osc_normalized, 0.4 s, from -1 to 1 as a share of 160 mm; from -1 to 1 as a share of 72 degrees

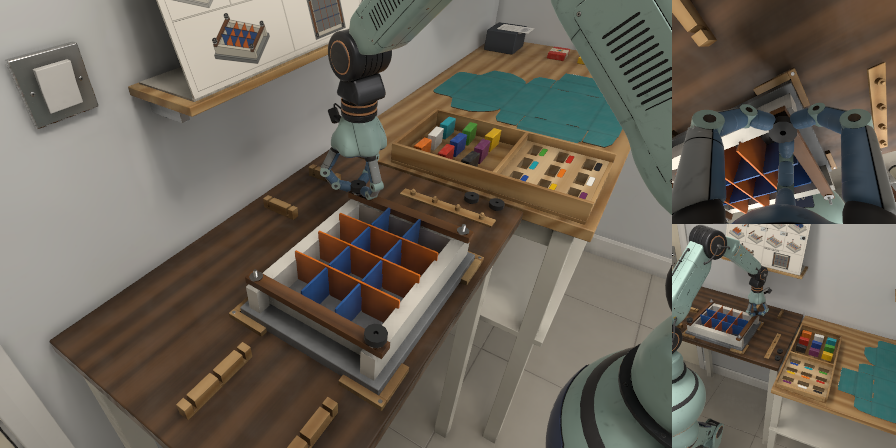R 493 -171 79, 0 -1 -100, -84 -54 1, 21, tips 0 -19 130, 17 7 131, -15 12 131. Base. Camera 115 436 554, 46 -65 -61, -82 -57 -2

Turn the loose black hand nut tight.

[0.000, 0.004, -0.001, 0.000, -0.004, -0.455, 0.90, 0.000, 0.000, 0.000, -0.006, 0.015, -0.008, -0.004, -0.019, -0.009, 0.000, 0.000, 0.000]
